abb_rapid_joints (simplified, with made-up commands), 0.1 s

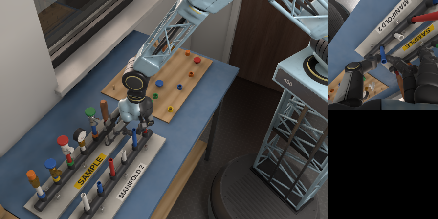R joints 17 45 -14 107 23 26 -26, 649 -303 162, 7 -3 -100, 94 -34 8, 8, tips 0 -16 175, 30 101 174, 0 15 177, -30 99 175. Torso joints 710. Base. Camera 1024 362 1154, -40 -52 -75, -81 59 2
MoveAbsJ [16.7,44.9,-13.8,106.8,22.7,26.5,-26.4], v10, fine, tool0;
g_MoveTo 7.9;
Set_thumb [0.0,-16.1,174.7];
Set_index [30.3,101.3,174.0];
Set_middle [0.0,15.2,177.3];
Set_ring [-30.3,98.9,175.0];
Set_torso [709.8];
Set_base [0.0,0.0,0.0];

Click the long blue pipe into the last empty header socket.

MoveAbsJ [16.9,45.8,-13.3,106.6,22.9,25.8,-26.6], v40, fine, tool0;
g_MoveTo 0.0;
Set_thumb [0.0,10.5,160.9];
Set_index [30.3,100.9,174.2];
Set_middle [0.0,-27.1,151.9];
Set_ring [-30.3,98.5,175.1];
